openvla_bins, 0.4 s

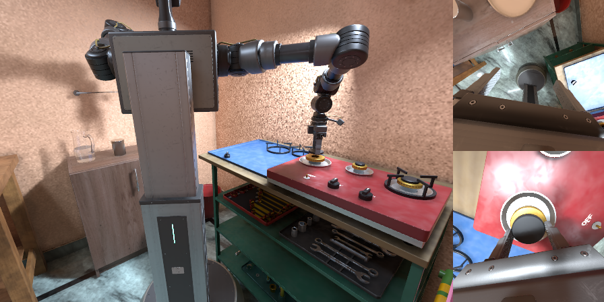R 416 -6 967, 3 95 30, -22 30 -93, 65. L -411 -364 1342, 2 95 30, 100 -3 2, 110. Base. Camera 436, -2 -95 -30

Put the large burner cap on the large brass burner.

128 138 131 128 128 128 128 128 128 128 128 128 128 255 128 128 128
